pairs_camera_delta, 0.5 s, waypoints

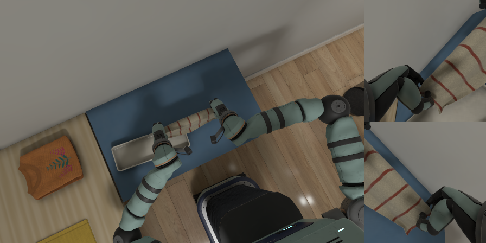R 120 -47 991, -5 3 100, -38 -92 1, 0, tips 14 26 91, 17 39 91, 6 38 53. L -82 37 977, -5 4 100, 39 92 -2, 0, tips 13 -26 90, 17 -38 90, 6 -38 53. Base. Camera 1845, 0 -17 -99

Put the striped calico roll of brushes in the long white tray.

R: position x=-150 y=+78 z=-13 rotation rx=+11.7 ry=-4.7 rz=+4.1 grip=+1 thumb thumb_x=+2 thumb_y=+8 thumb_z=-5 index index_x=+3 index_y=-10 index_z=-7 middle middle_x=+0 middle_y=+0 middle_z=+0 | L: position x=-154 y=+66 z=-12 rotation rx=+11.8 ry=-4.2 rz=+4.2 thumb thumb_x=+2 thumb_y=-8 thumb_z=-5 index index_x=+2 index_y=+9 index_z=-7 middle middle_x=+0 middle_y=+0 middle_z=+0 | base forward=+0 left=+0 turn_left=+0.0
